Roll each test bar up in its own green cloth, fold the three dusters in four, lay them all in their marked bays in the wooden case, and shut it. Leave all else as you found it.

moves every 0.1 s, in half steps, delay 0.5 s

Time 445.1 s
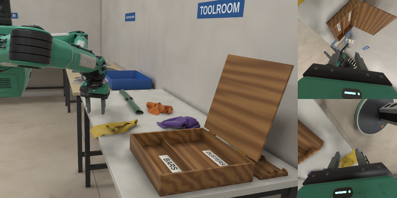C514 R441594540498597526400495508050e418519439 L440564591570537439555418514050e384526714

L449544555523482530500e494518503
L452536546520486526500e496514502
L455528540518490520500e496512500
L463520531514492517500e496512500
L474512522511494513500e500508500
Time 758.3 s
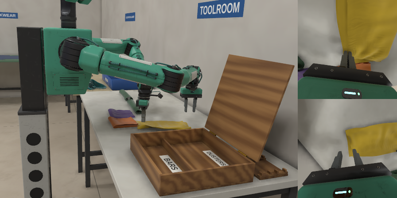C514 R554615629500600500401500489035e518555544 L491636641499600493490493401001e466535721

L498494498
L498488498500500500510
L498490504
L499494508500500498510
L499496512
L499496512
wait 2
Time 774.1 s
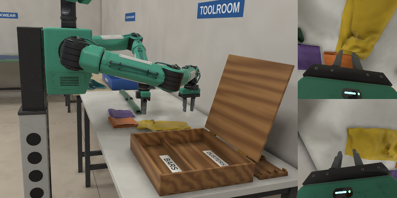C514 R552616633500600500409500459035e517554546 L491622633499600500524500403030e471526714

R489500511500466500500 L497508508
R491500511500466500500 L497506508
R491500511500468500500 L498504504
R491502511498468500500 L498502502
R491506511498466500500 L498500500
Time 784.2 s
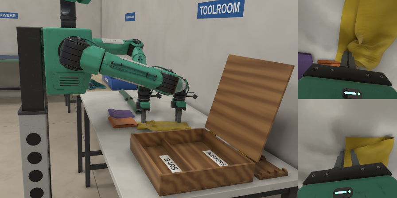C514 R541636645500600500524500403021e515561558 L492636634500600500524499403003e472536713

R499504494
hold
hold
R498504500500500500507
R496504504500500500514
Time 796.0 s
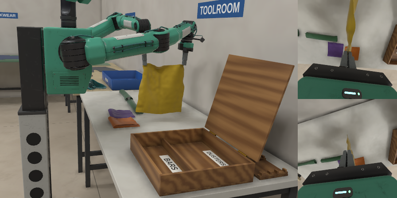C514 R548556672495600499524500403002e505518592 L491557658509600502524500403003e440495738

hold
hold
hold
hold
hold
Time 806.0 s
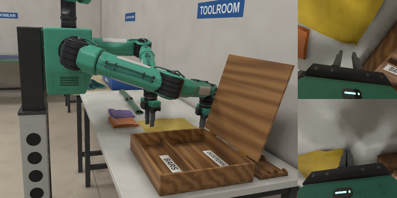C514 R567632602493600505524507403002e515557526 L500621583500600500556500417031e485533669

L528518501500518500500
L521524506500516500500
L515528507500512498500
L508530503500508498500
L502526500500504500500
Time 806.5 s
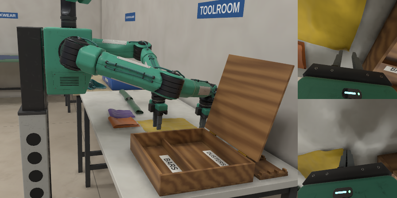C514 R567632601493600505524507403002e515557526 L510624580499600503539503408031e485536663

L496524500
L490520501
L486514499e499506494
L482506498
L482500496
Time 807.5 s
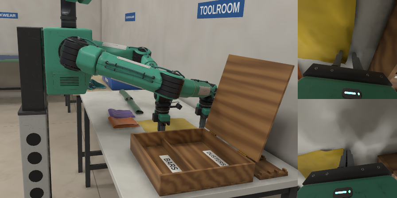C514 R567632602493600505524507403002e515557526 L513636580499600504526504404031e484544659

L474498496
L476498496
L480498496
L488498497
hold
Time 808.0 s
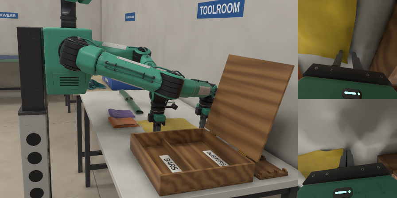C514 R567632602493600505524507403002e515557526 L508636579499600504526504404031e485544660

hold
L496498498500500500497
L495498494
L495498492e499494492
L495498494e499494494
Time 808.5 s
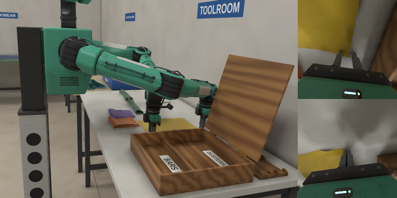C514 R567632602493600505524507403002e515557526 L503636577499600504526504404031e485544660

Le500502496
L496498498
L496498500
hold
hold
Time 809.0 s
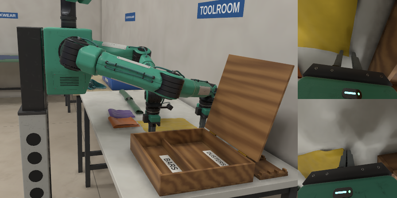C514 R567632602493600505524507403002e515557526 L503636576499600504526504404028e485544658

hold
L498502502
L498508502
hold
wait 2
L496502502498500500496
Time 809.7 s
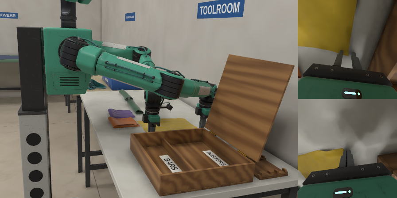C514 R567632602493600505524507403002e515557526 L502636576499600504526504404028e485544658

L496502504498500500493
L496502504
L496502504500500500494
L497502506
L497502508500500498495
L495502510
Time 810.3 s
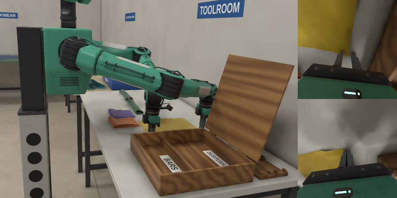C514 R567632602493600505524507403002e515557526 L502637576499600503526504404024e484544658

L495502510500500500496
L497502508
L497502508500500500497
L497502508
L497504508
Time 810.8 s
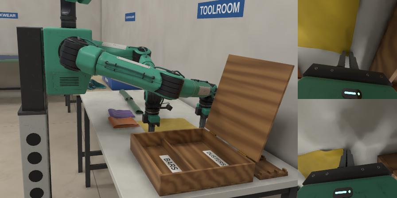C514 R566632601493600505524507403002e515557526 L502637577499600503526503404012e485544659

L497504508
hold
L496504504
hold
hold
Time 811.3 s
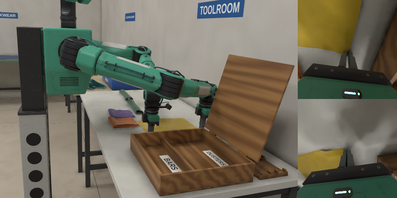C514 R566632601493600505524507403002e515557526 L501636578499600503526503404008e485543661

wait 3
L498500498496500500500
L499496494494500499507
L499496492494500499500
L499494494494500499506
L498494500
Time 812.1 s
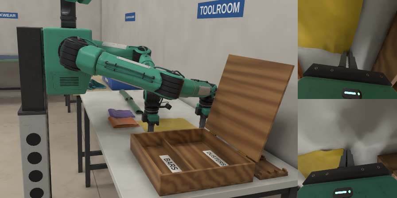C514 R566632602493600505524507403002e515557526 L501636579499600503526503404008e485543661

L497496506498500498506
L497498510
L497498510
L497498506
hold
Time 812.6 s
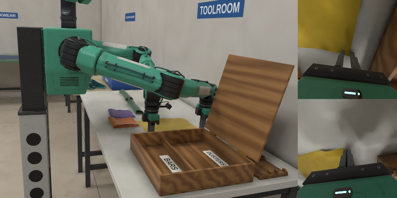C514 R567632602493600505524507403002e515557526 L502635578500600499526499404021e485544662

L498498502
hold
hold
L498502500
L498506500
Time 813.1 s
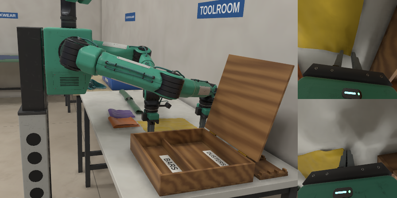C514 R567632602493600505524507403002e515557526 L501635579501600498526498404027e485543665

L496508500
L496506502
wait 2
L496504502500500500497
L496504504500500500493
L497504506
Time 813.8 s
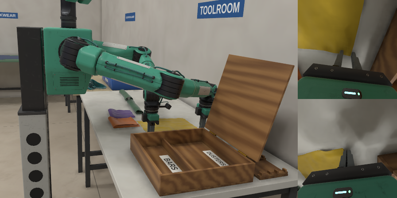C514 R567632602493600505524507403002e515557526 L502636579500600498526498404027e485544664

L497504506498500500496
L497504508
L495504509500500500495
L495504509
L497504508
hold
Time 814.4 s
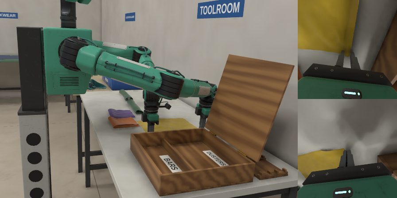C514 R566632602493600505524507403002e515557526 L501636580501600499526498403020e485544665

hold
hold
L498504500500500502508
L500504496500500500514e499502492
L499504494500500500500e501498486
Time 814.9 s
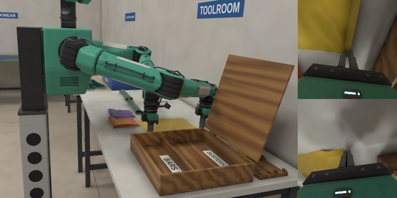C514 R566632601493600505524507403002e515557526 L501636581501600498526498403011e485544666

L500504496e501504488
hold
L498504498
hold
hold
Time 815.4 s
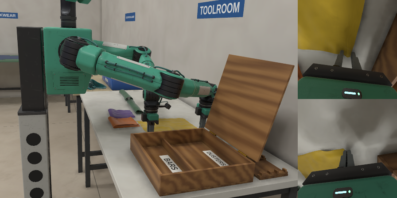C514 R567632602493600505524507403002e515557526 L501636580501600498526498403025e485544666

L496504502500500500493
L495504507500500500490
L495504509498500500490
L495502510498500500492
L495502510498500500497
L495502510500500500495
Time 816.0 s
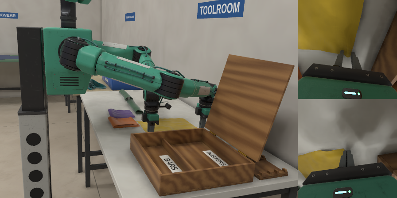C514 R566632602493600505524507403002e515557526 L502636580500600499526499403025e485543664

L495502510500500500497
hold
L497502506
L497502506
hold
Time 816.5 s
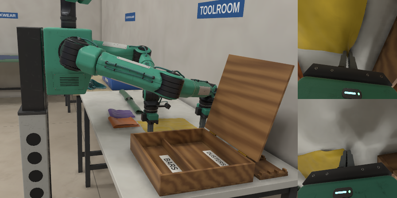C514 R567632602493600505524507403002e515557526 L501636582500600498526498403007e485543666

hold
hold
L498496504502500500500
R498496498 L498490504504500500500
L496484504506502497500
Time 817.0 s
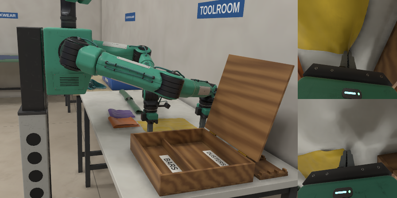C514 R567632601493600505524507403002e515557526 L501636583500600498526498403003e485543668

R496494498 L496480504506502497500
R496494500 L497478506506502497500
R496490502 L497476508506502497500
R495482509 L497472512
R493474517 L495466516504500498500
R492464525 L492464523
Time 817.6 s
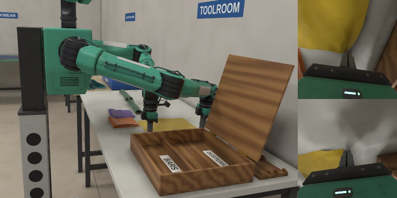C514 R567632601493600505524507403002e515557525 L500634584501600501525501403003e485541667

R491458531 L490462527502500498500
R489458531e501494516 L493462531502500498500e498468524
R489462533e504486522 L491464531504500500500
R489464531 L489464529
R489464531 L489466529502500500500
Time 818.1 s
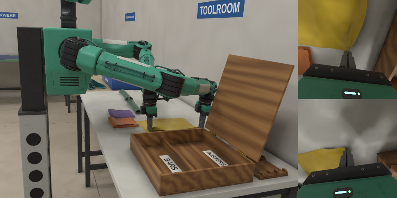C514 R566628603493600505524507403002e516556525 L500627587503600506524505403003e485536668

R488472527 L490472527502500498500
R492476523 L492478521
R495486512 L495486510
hold
hold
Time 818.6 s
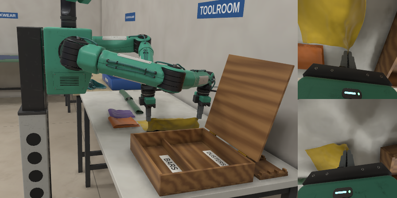C514 R564618611493600505524507403002e517552530 L498618594504600508524506403003e484527675

hold
hold
R493486515498500498500 L493494513498500500500
R489474531496500498500 L490490525496500498500
R486466543492500497500 L487486535492500497500
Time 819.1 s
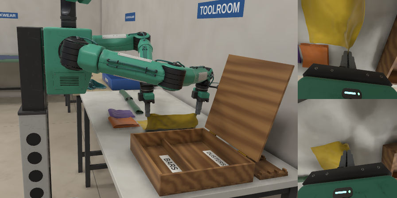C514 R563614615493600505524507403002e518550533 L497614598505600508524507403003e484524679

R484466550490500497500 L485484539490500497500
R483470552490498497500 L486486541490500497500
R483480552488498497500e500482568 L486490541488500497500
R483494556484500495500e498484585 L486500545486502497500e475502577
R479506562480500496500e491492599 L484508550482502496500e469510583
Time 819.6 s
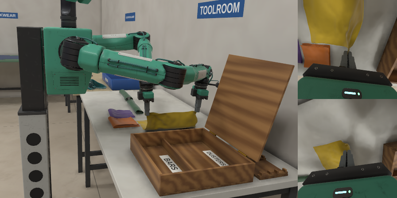C514 R562611619493600503524505403002e518549535 L496613601506600506524505403003e483523682

R477518562477500494500e484500608 L482514550477500494500
R481522560477500492500 L482516548475500494500
R483526552479500494500 L484522544480502496500
R484528542484500495500 L487524537484502495500
R487530533486498495500 L491526531486500495500
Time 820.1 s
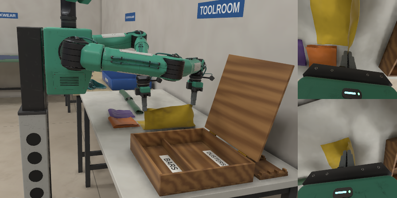C514 R558606633497600491525492403002e519544552 L493611612508599494524492403003e478522699

R489532529488498497500 L490526527488500497500
R490528525490500497500 L490524523490500497500
R492520519492500497500 L493518517492500497500
R493510509 L497510508
hold
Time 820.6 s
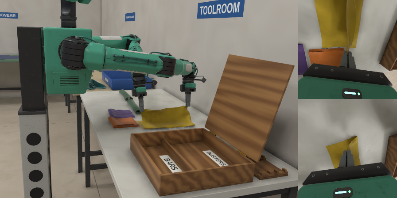C514 R554613647501596473524473407002e513545577 L489617624513596475522473406003e467529721

R499498494
hold
hold
hold
R496498496
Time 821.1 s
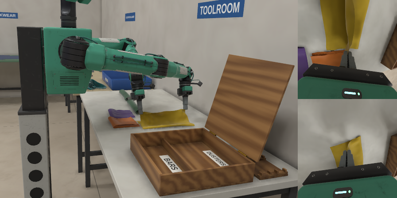C514 R552619653503594465524466409002e506549591 L488622629515594468522466409003e459535730

hold
R497498494 L500498496
hold
hold
hold
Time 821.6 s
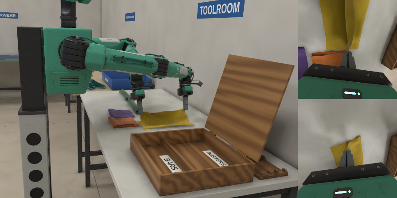C514 R552619653503594466524466409002e506549591 L488622629515594468522466409003e459535730

R495512509504500502500 L495510509
R492526521510500503500 L492522521
R490536527514500503500 L488530527
R490536527514500501500 L488530527
R492534521510500501500 L492528523
R493528515508500501500 L494524519
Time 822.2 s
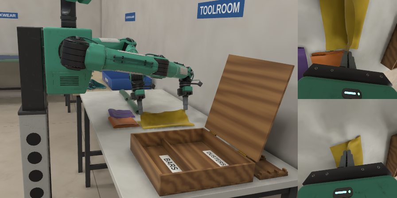C514 R552620653503594466524466409002e506549591 L488622629515594469521466409003e459535730

R493522511506500501500 L495520512
R495516507 L497514508
R496510502502500500500 L498506504
hold
hold
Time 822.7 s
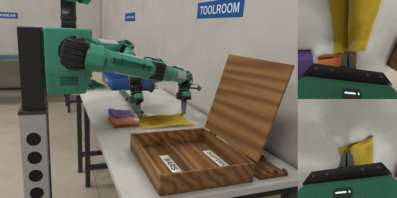C514 R550628660501597475524476406002e502554595 L486629636515594468521466409003e455539734

hold
hold
R496496496
R495496494
hold
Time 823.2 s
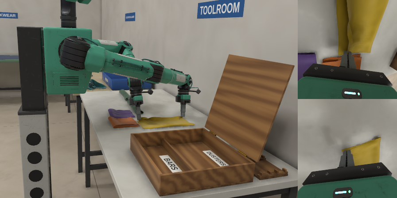C514 R550633662500598478525479405002e500557598 L485633638515594468521466409003e453541736

R497496494
L498500498
hold
R498498496502500500510 L498498498500500500506
R498498496502500500506 L498498496504500504500
R498498496504500502510 L500500496509500505507
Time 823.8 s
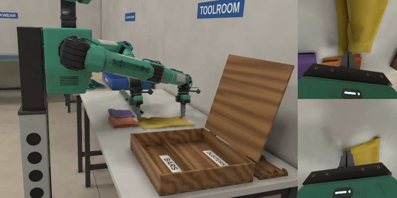C514 R550633662500598478525479405002e500557597 L485633638515594469521466408003e453541736

L500500496513500507500
R497500494504502502500 L498500496515500509500e531480469
R496500498506500501500 L496502502519500508500
R496500500506500501500 L497504508521500506500
R495500507 L493504513518500504500
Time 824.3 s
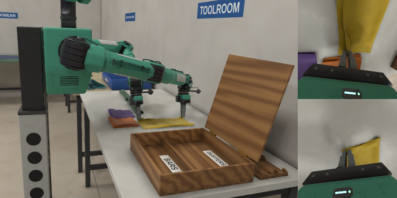C514 R550633662500598479525480405006e501557596 L485633638513595470522468408014e454540735

R495498509504500500500 L493502517514500503500
R493496513504500500500 L494502519508500501500
R493496511504500500500 L494500519
R491498515504500502500 L492498521
R493496513 L492498523
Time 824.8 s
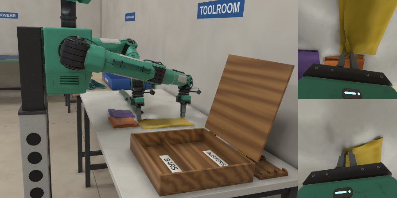C514 R549633662498599484524485404012e502557594 L485634639507599485524484404014e461536728

R493494513504500500500 L494498521
R495492507504500500504 L495496516502500500503
R498478500504500500500 L499478508
R498460496504500502507 L503460506502500502500
R497450492504500502500e522472476 L507446505504500502500
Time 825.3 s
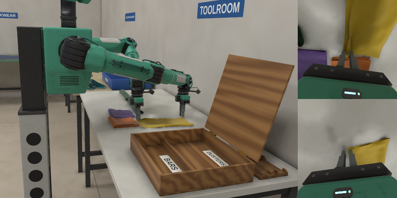C514 R548633667497599487524488404012e500557597 L484634645506599490524489403014e460534729

R495450492506502501500 L508444503506498501504
R499460492504506500500 L510458499504494502500
R499472488502510500503 L512474497502490502500
R499482486502516500500 L512484497502486502500
R501484484502522500500 L513484493502482502500e511488487
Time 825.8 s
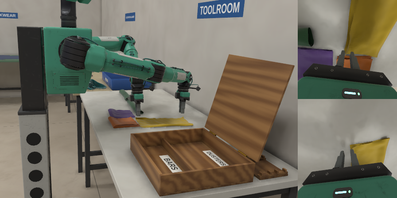C514 R548628668497599490525491403020e501555596 L484629649505599491524490403017e457531732

R500484482502526498500 L515486489500478502500
R500484478504528498503 L515486487500474502503
R500486478504530498500 L515488485502472502500
R502488478504532498500 L515488485502470502500
R502488478504534498500 L515490485502468504500
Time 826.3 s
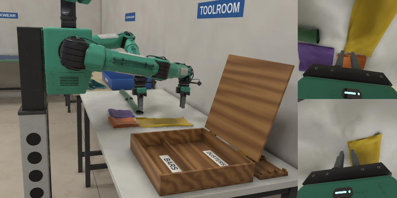C514 R548620666497600493515494401023e507551588 L487620650505600495532494406021e457525732

R500490478502536498503 L517492482502466504503
R500492478502536498500 L516492480500466502500
R500494478504534496500 L515492483500466502500
R500494480504532496500 L513494485502466502500e516498478
R500496482502532498500e507496483 L515494485502466504500e518496480
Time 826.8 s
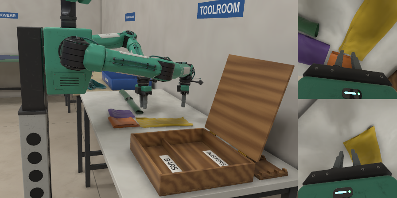C514 R549617661497600497487496401026e511550579 L492617646504600497555495417024e460523728

R499498484502532500500 L515494485500468504500
R499500484502532500500 L513498487500468502503
R497500484500532500500 L511500489502468500500
R497502484500532500503 L511500487502468500500
R497504484500534500500 L511500487500466500500
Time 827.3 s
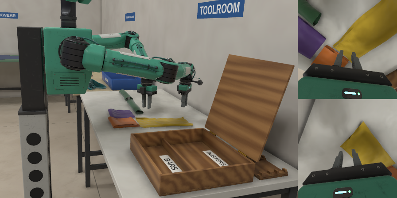C514 R550615656500600500456500410029e514551571 L496616642502600499579498439027e464523723

R497504484500534500500 L511502489500464500500
R497504486500534500500 L511504489500464500500e509508487
R497504486500534500500 L511506487500464500500e511504485
R497504486500532500500 L511506487500464500500
R495504488500530500500 L511504489500464500503
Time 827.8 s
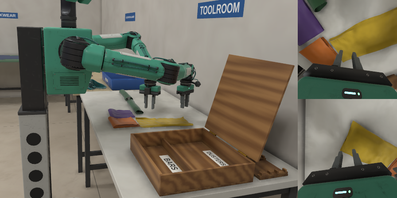C514 R550616652500600500431500427032e515551566 L500616639500600500594500465030e468524719

R495506488500526500500 L509504489500466500500
R495504490500524500503 L509504491500468500500
R497502492500520500500 L507506491500470498500
R497502492500514500500 L505504491500474498500
L505502493500480500500
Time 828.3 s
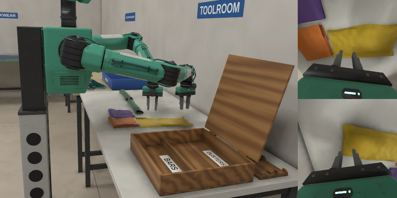C514 R549617649500600500412500452032e516552562 L503617636500600500600500498031e470525715

R496498498500502500500 L504500496500484500500e503498494
Re501496506 L502500496
hold
hold
hold
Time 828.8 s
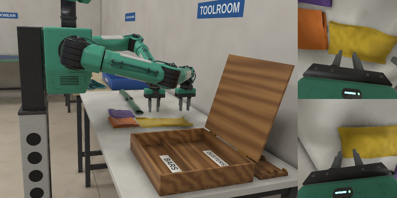C514 R549619647500600500405500469035e516554560 L506619634500600500597500526033e472528713

hold
hold
R500498500
R500500502
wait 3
R498508496500504500500 L489504507
